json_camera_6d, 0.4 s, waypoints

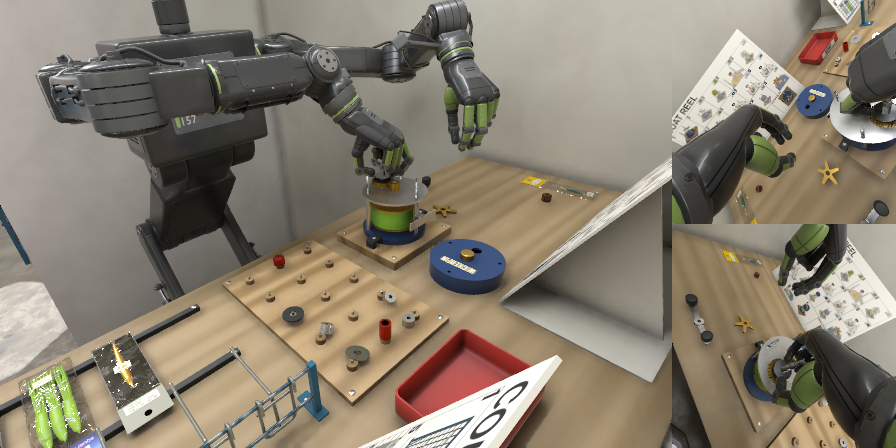R 87 -85 727, 7 87 50, 97 6 -24, 14, tips 17 26 107, 18 66 108, 6 44 64, -10 42 57, -22 41 52. L 234 -157 725, 7 86 50, -29 -46 84, 20, tips 15 -29 124, 24 -64 125, 6 -64 125, -10 -40 66, -21 -39 60. Base. Camera 408, -7 -87 -49
{"right": {"position": [0.087, -0.085, 0.727], "rotation": [0.234, -0.498, 0.835, 0.969, 0.056, -0.239], "gripper": 0.014, "thumb": [0.017, 0.026, 0.107], "index": [0.018, 0.066, 0.108], "middle": [0.006, 0.044, 0.064], "ring": [-0.010, 0.042, 0.057], "little": [-0.022, 0.041, 0.052]}, "left": {"position": [0.234, -0.157, 0.725], "rotation": [-0.954, 0.205, -0.219, -0.291, -0.460, 0.839], "gripper": 0.020, "thumb": [0.015, -0.029, 0.124], "index": [0.024, -0.064, 0.125], "middle": [0.006, -0.064, 0.125], "ring": [-0.010, -0.040, 0.066], "little": [-0.021, -0.039, 0.060]}, "base": [0.000, 0.000, 0.000]}

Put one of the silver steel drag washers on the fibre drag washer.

{"right": {"position": [0.087, -0.080, 0.730], "rotation": [0.234, -0.497, 0.836, 0.970, 0.055, -0.239], "gripper": 0.011, "thumb": [0.016, 0.027, 0.106], "index": [0.018, 0.063, 0.107], "middle": [0.006, 0.044, 0.065], "ring": [-0.010, 0.042, 0.057], "little": [-0.021, 0.041, 0.052]}, "left": {"position": [0.234, -0.157, 0.725], "rotation": [-0.954, 0.205, -0.219, -0.291, -0.460, 0.839], "gripper": 0.020, "thumb": [0.014, -0.029, 0.124], "index": [0.024, -0.064, 0.125], "middle": [0.006, -0.065, 0.126], "ring": [-0.010, -0.040, 0.065], "little": [-0.021, -0.039, 0.060]}, "base": [0.000, 0.000, 0.000]}
